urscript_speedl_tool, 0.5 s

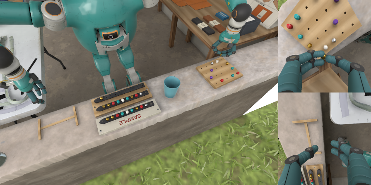R -462 556 380, 1 100 1, -35 -1 94, 33, tips 0 -25 145, 12 24 146, -12 24 147. L 419 612 666, 0 100 1, -94 0 33, 2, tips 0 11 130, 12 -8 131, -12 -8 131. Base. Camera 679, -4 82 57, 100 5 0

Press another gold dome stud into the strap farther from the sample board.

speedl(in_tool([0.000, 0.000, 0.000, 0.00, 0.00, 0.00]), a=5) # right
rq_move(189) # right
set_thumb([0.000, 0.000, 0.000]) # right
set_index([0.000, 0.000, 0.000]) # right
set_middle([0.000, 0.000, 0.000]) # right
speedl(in_tool([0.124, 0.161, -0.045, -0.01, 0.01, -0.59]), a=5) # left
rq_move(254) # left
set_thumb([0.000, 0.000, 0.000]) # left
set_index([0.000, 0.000, 0.000]) # left
set_middle([0.000, 0.000, 0.000]) # left
set_base([0.000, 0.000, 0.000])
